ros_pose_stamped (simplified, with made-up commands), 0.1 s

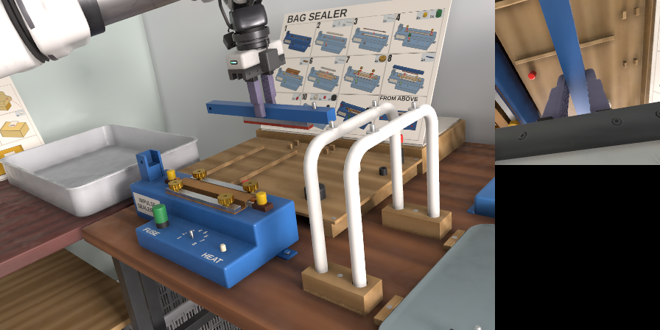R 818 63 127, 7 -1 -100, 99 -13 7, 23. Base. Camera 113 -474 328, 71 62 -33, 60 -78 -15
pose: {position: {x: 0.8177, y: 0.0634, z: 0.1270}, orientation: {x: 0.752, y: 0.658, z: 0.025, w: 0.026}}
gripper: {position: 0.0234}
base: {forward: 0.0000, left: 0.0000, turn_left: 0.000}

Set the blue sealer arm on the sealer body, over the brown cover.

pose: {position: {x: 0.7598, y: 0.0623, z: 0.1284}, orientation: {x: 0.752, y: 0.658, z: 0.032, w: 0.037}}
gripper: {position: 0.0000}
base: {forward: 0.0000, left: -0.0001, turn_left: 0.000}
